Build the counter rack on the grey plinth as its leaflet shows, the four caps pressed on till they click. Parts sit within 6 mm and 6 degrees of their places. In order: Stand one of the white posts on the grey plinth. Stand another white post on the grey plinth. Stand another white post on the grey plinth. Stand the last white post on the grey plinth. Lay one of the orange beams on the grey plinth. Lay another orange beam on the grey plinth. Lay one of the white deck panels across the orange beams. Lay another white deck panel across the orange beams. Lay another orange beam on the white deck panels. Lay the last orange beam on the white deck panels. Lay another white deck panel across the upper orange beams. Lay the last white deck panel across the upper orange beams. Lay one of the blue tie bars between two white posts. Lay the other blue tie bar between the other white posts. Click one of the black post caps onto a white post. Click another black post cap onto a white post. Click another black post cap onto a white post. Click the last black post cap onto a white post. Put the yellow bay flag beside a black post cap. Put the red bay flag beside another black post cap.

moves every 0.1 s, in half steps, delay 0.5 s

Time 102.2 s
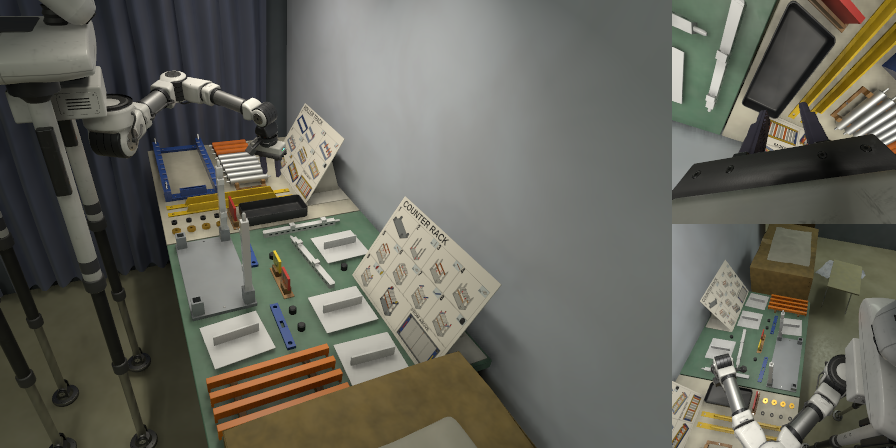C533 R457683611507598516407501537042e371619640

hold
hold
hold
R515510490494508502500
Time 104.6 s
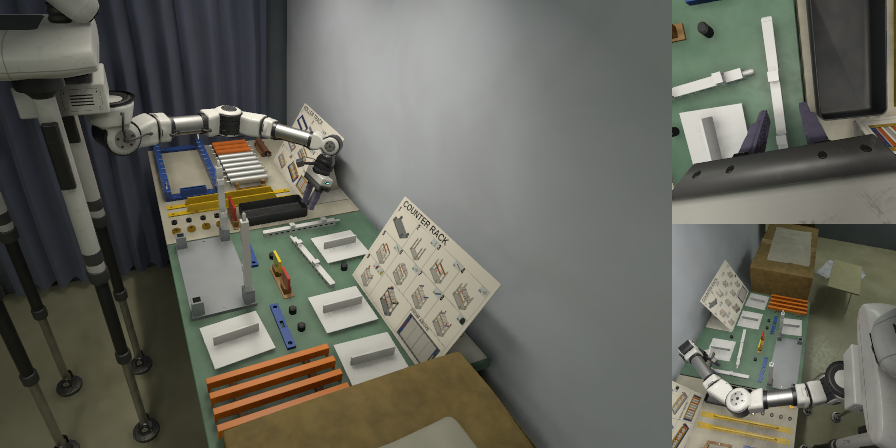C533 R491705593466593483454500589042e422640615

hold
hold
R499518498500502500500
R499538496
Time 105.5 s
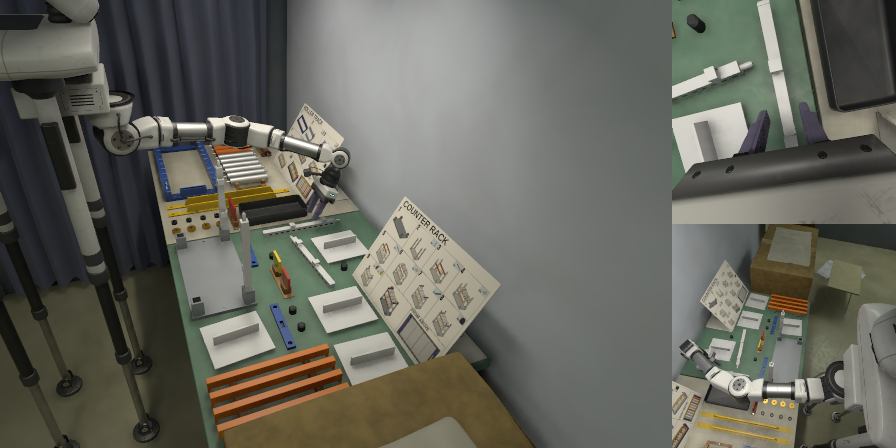C533 R494713591462591484460500592042e428644606

R500506500
hold
R501502502500500500460
R501502502500500500460
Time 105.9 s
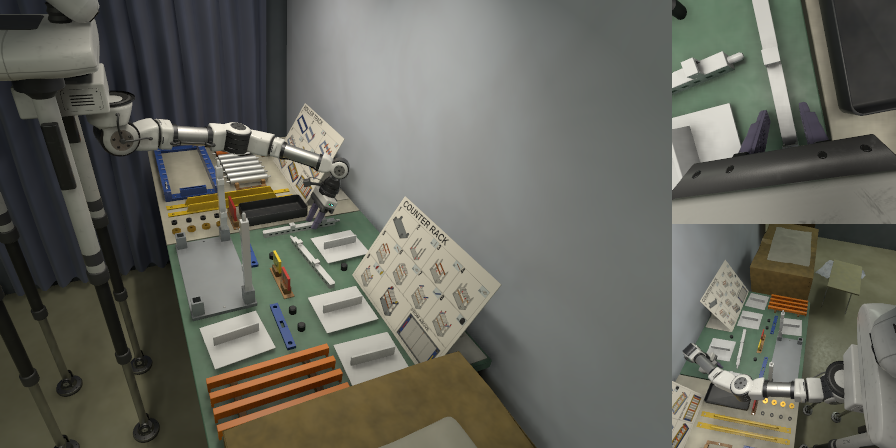C533 R494722591462591484461500592042e428649603

R500502500500500500460
R500502500500500500467
hold
hold
hold
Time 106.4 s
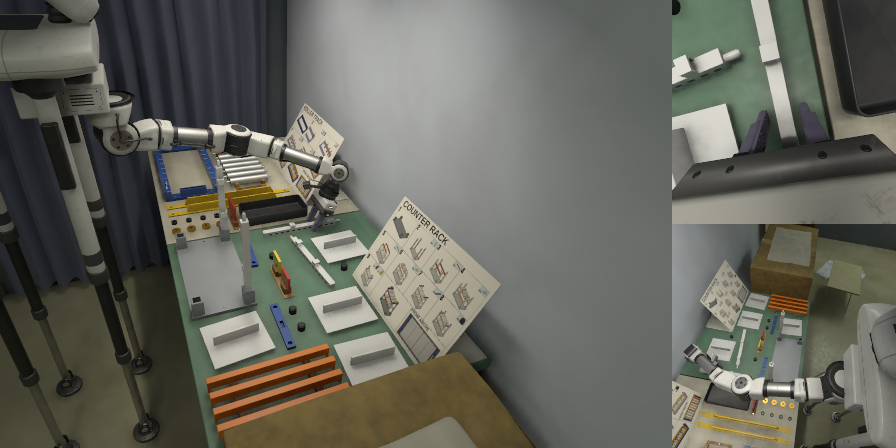C533 R494724590462591484461500592041e429650602

hold
hold
hold
R497466495500498497500
R492432489504494495500
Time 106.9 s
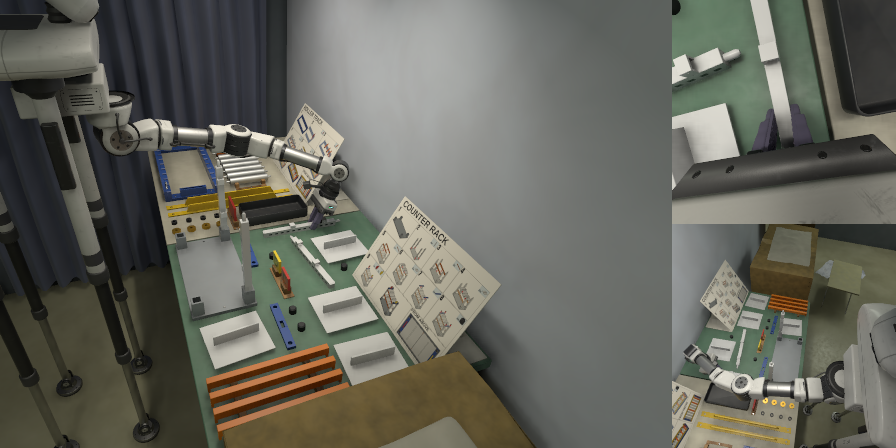C533 R494724590462591484461500592019e429650602

R481420472508486487500
R468432454509478481500
R458444444511472478500
R457446442513470476500
R454448442516470477500
R454450442516470477500
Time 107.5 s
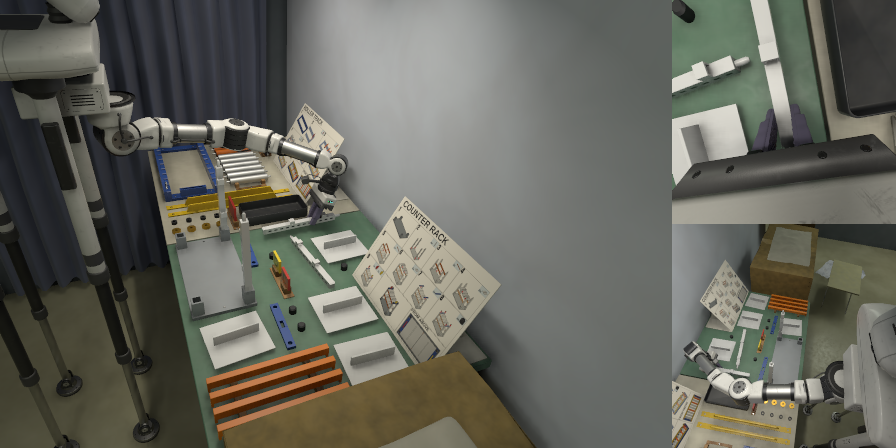C533 R493716589465592485458499591019e426647607

R454450444517470479500
R454450444520470479500
R455448446521470481500e502454496
R455450446522470482500
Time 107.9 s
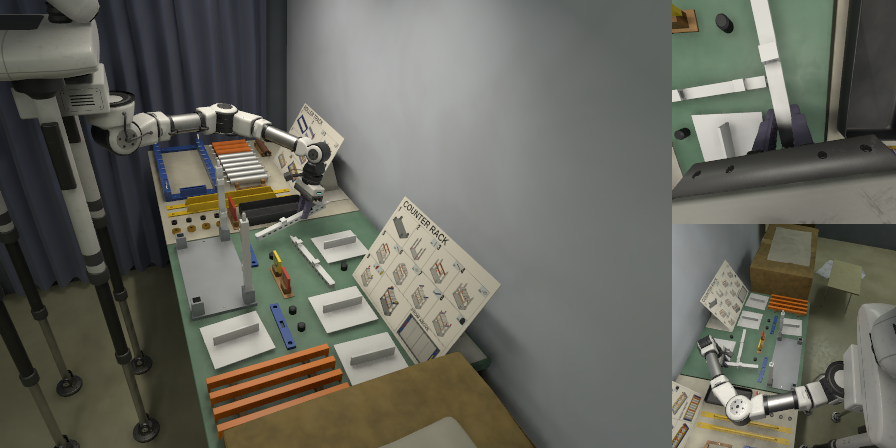C533 R485705578484598489442499581019e415639623

R453450447523470484500
R453448447524470486500
R452448448525470487500
R450450452525470487500
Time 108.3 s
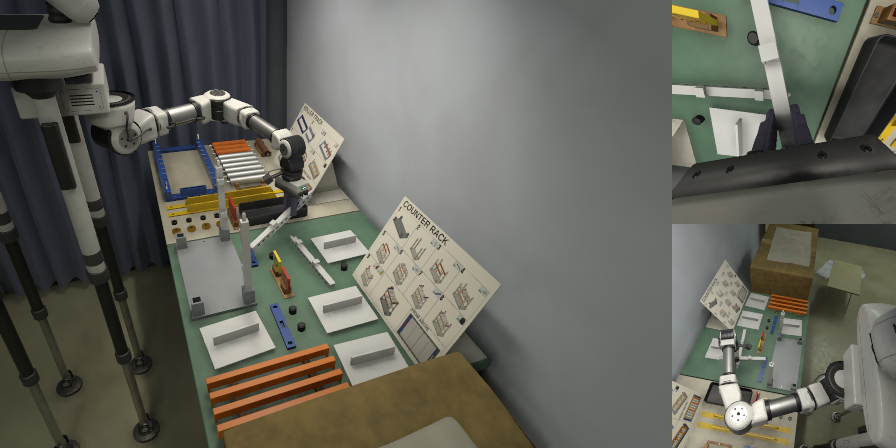C533 R475694566503600502424500565019e410628628

R444452458528470488500
R440456466529470489500e539454441
R432460476528470491500
R424464485527470493500
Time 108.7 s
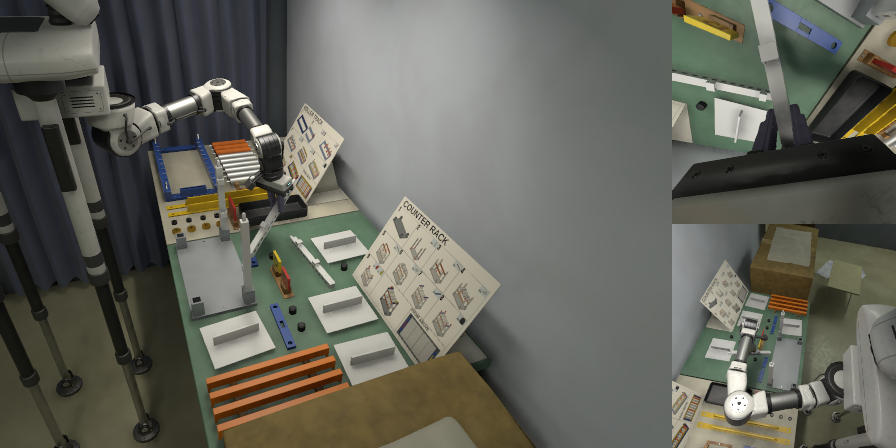C533 R467685556511598518414501550019e413619624

R414470496528470495500
R411472501531470495500
R407474506530470498500
R404474509530470498500
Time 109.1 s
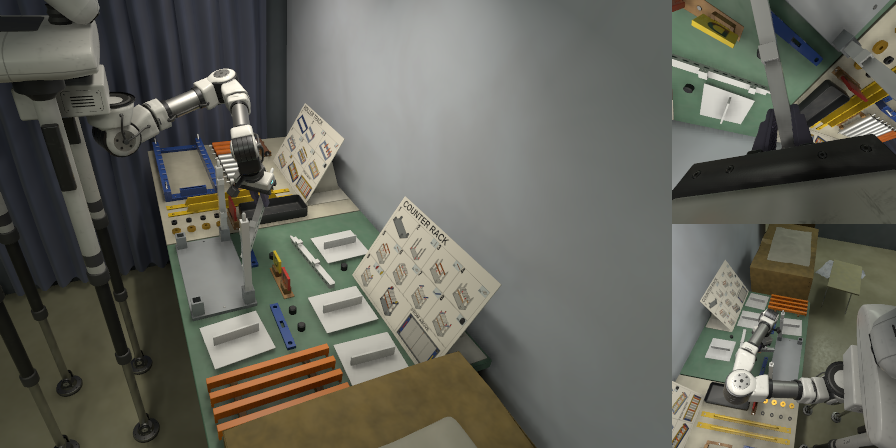C533 R455676548513591538405501531019e421608612

R404474509530470501500
R404476509530470501500
R403476507529468504500
R400474507531468505500
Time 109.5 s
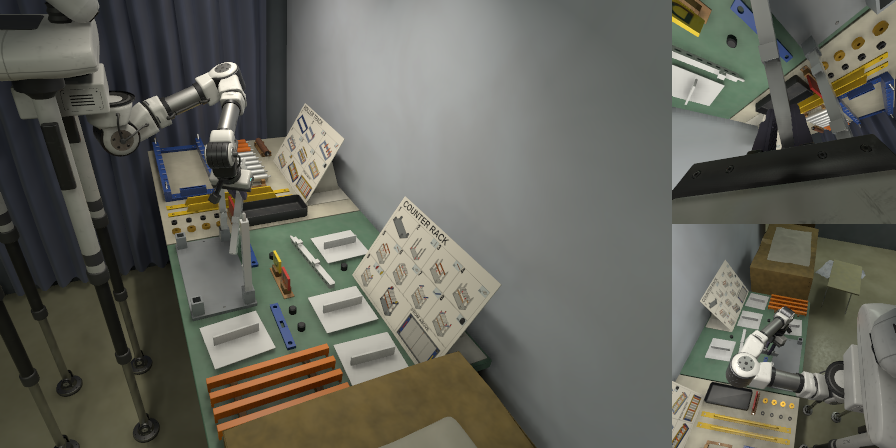C533 R436670547506580560400501509019e426599599

R400472507530468508500
R400474504530468508500
R406484502527470508500
R413498502524472510500
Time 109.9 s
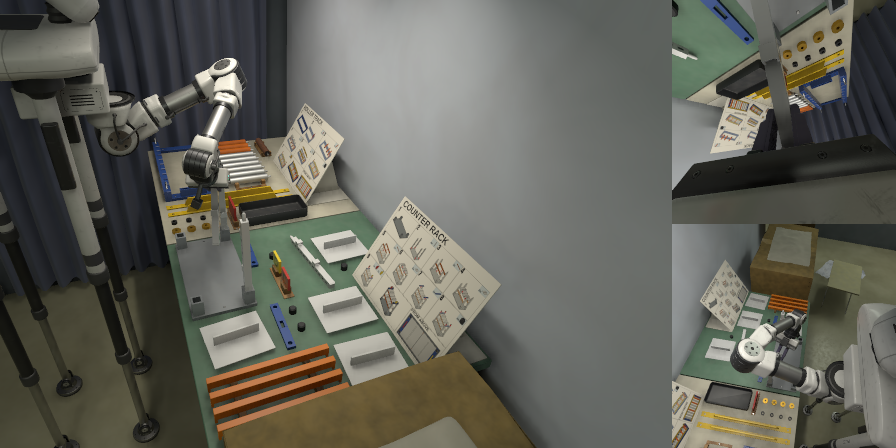C533 R419666549495568573400502492019e428595592

R442516501516480509500
R470530499
R492526499
hold
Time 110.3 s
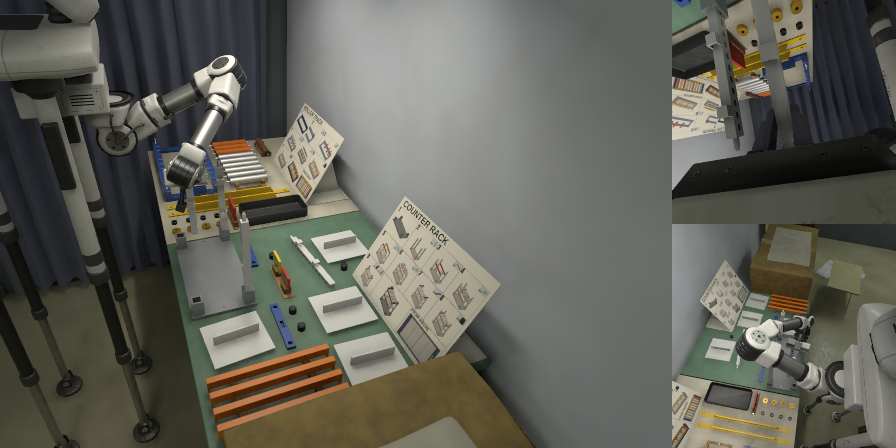C533 R397661550474549583405502469019e430591580

hold
hold
hold
R500502500
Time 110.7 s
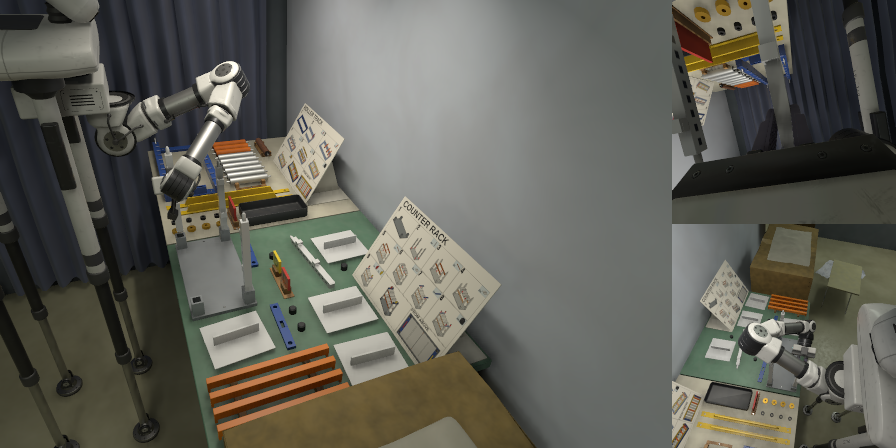C533 R390664550465542584408501461019e432594576

R498506501
R498510501
R500512500
R500512500
R500512500
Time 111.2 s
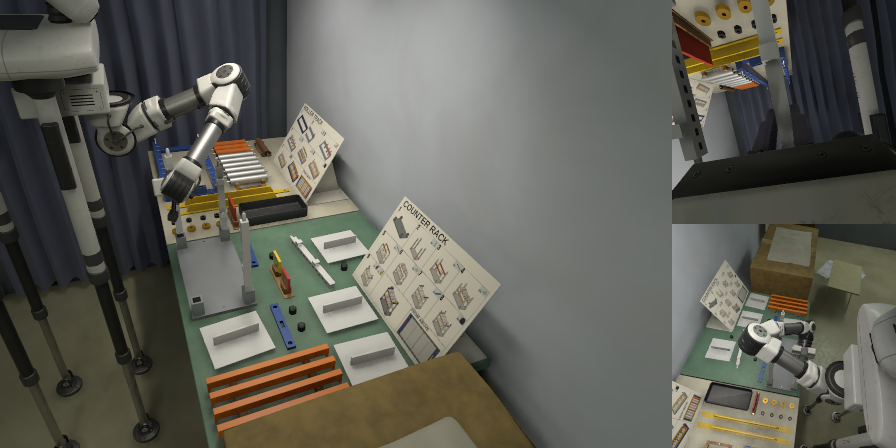C533 R390665550465542584408501461019e433595576

R500512500
R500512500
R500512500
R500510500
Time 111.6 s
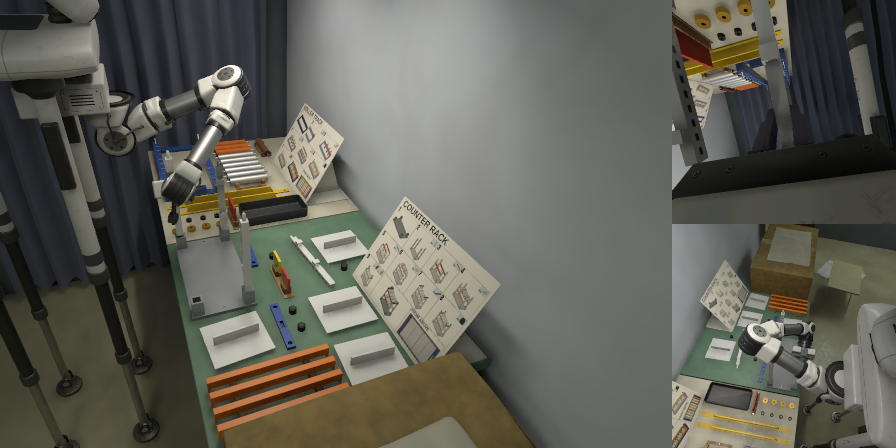C533 R389667550465542584408501461019e434597575

R500510500
R498512501
R498512501
R500512500
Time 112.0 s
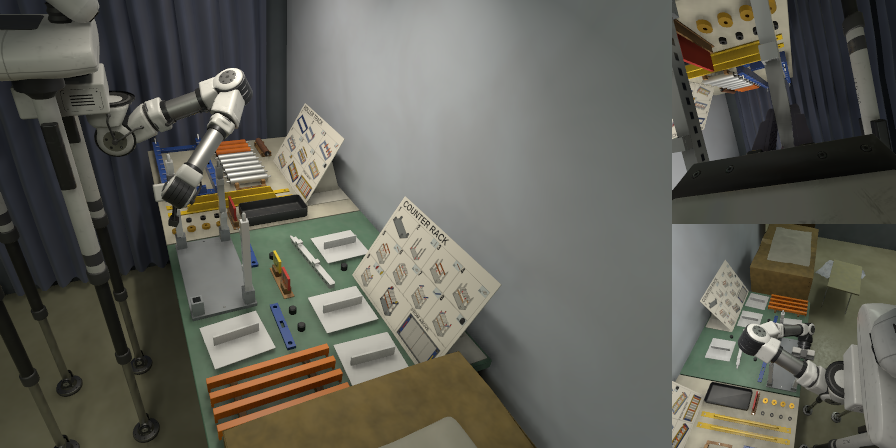C533 R390670550465543583408501461019e435599575

R500512500
R500512500
R500510500501500502500
R500510500
